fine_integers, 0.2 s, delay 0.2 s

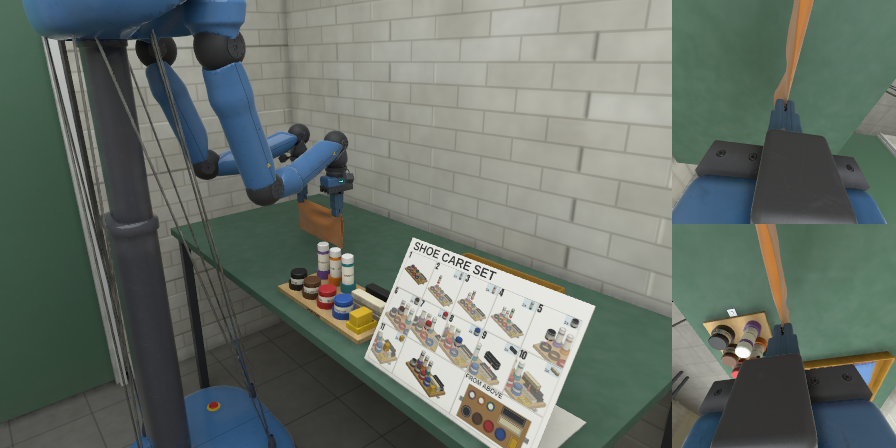R 481 -106 186, -1 1 -100, 100 0 -1, 2. L 481 97 188, 0 1 -100, -100 0 0, 2. Base. Camera -415 -1312 680, 56 76 -33, 80 -60 -3
48103,-10580,18559,-22105,-22154,-12,249,48142,9714,18784,-22142,22182,56,244,0,0,0

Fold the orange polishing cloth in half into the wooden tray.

47942,-10129,18699,-22140,-22207,35,0,47976,10172,18815,-22173,22192,-36,0,310,-1442,-3
